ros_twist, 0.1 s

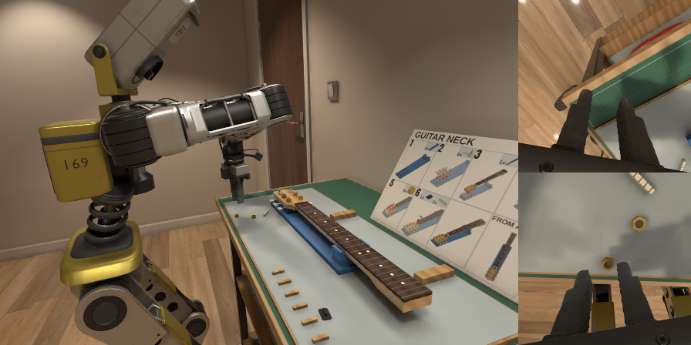R 336 88 73, 0 0 -100, 13 -99 0, 25. L 438 346 164, 0 1 -100, 60 -80 0, 25. Base. Camera 39 -797 402, 38 89 -26, 91 -41 -8

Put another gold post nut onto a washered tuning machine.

right_twist: {linear: {x: -0.003, y: 0.003, z: -0.001}, angular: {x: 0.00, y: 0.00, z: 0.00}}
right_gripper: {position: 0.025}
left_twist: {linear: {x: 0.000, y: 0.000, z: 0.000}, angular: {x: 0.00, y: 0.00, z: 0.00}}
left_gripper: {position: 0.025}
cmd_vel: {linear: {x: 0.000, y: 0.000}, angular: {z: 0.00}}
